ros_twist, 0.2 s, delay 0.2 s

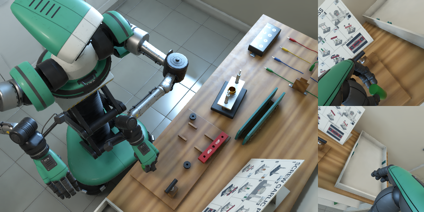R 457 -300 1168, 0 0 -100, 100 0 0, 96, tips 15 -12 123, 21 106 124, 4 106 125, -13 107 122, -28 104 102. L 533 -42 968, 0 0 -100, -100 -3 0, 19, tips 15 -26 124, 24 -60 126, 6 -59 125, -10 -40 64, -21 -39 58. Base. Camera 935 -289 2223, -39 32 -86, 65 76 -2

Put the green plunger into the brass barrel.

right_twist: {linear: {x: 0.000, y: 0.000, z: 0.000}, angular: {x: 0.00, y: 0.00, z: 0.00}}
right_gripper: {position: 0.096}
right_thumb: {thumb_x: 0.000, thumb_y: 0.000, thumb_z: 0.000}
right_index: {index_x: 0.000, index_y: 0.000, index_z: 0.000}
right_middle: {middle_x: 0.000, middle_y: 0.000, middle_z: 0.000}
right_ring: {ring_x: 0.000, ring_y: 0.000, ring_z: 0.000}
right_little: {little_x: 0.000, little_y: 0.000, little_z: 0.000}
left_twist: {linear: {x: -0.009, y: 0.224, z: 0.087}, angular: {x: 0.00, y: 0.00, z: 0.00}}
left_gripper: {position: 0.003}
left_thumb: {thumb_x: -0.001, thumb_y: -0.012, thumb_z: -0.009}
left_index: {index_x: -0.002, index_y: 0.011, index_z: -0.006}
left_middle: {middle_x: 0.002, middle_y: 0.005, middle_z: -0.004}
left_ring: {ring_x: 0.000, ring_y: 0.000, ring_z: -0.008}
left_little: {little_x: -0.002, little_y: 0.001, little_z: -0.008}
cmd_vel: {linear: {x: 0.000, y: 0.000}, angular: {z: 0.00}}
